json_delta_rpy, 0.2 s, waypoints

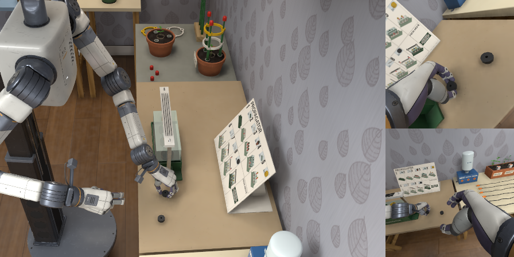R 305 -336 1079, 21 66 -73, 96 -29 1, 56, tips 15 11 125, 24 82 125, 7 83 125, -10 40 66, -22 39 59. L 483 -115 799, 0 0 -100, -98 20 0, 21, tips 15 -27 124, 24 -62 125, 7 -64 125, -10 -41 59, -21 -39 53. Camera 522 -1214 2295, 3 71 -71, 100 2 7

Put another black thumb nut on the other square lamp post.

{"right": {"position": {"x": 26.3, "y": 14.2, "z": -37.8}, "rotation": {"roll": -6.0, "pitch": -2.4, "yaw": 11.4}, "thumb": {"thumb_x": -0.1, "thumb_y": 0.1, "thumb_z": 0.0}, "index": {"index_x": 0.0, "index_y": 0.6, "index_z": 0.0}, "ring": {"ring_x": -0.1, "ring_y": 0.1, "ring_z": -0.7}, "little": {"little_x": 0.8, "little_y": 0.1, "little_z": -0.4}}, "left": {"position": {"x": -6.2, "y": 2.4, "z": 18.3}, "rotation": {"roll": 0.0, "pitch": 0.0, "yaw": 0.5}, "grip": 0.07, "thumb": {"thumb_x": 1.2, "thumb_y": -14.4, "thumb_z": -3.5}, "index": {"index_x": -1.4, "index_y": 6.0, "index_z": -1.9}, "middle": {"middle_x": -0.5, "middle_y": 6.5, "middle_z": -2.4}, "ring": {"ring_x": -0.1, "ring_y": -0.6, "ring_z": -1.1}, "little": {"little_x": 0.1, "little_y": -1.0, "little_z": -1.9}}}
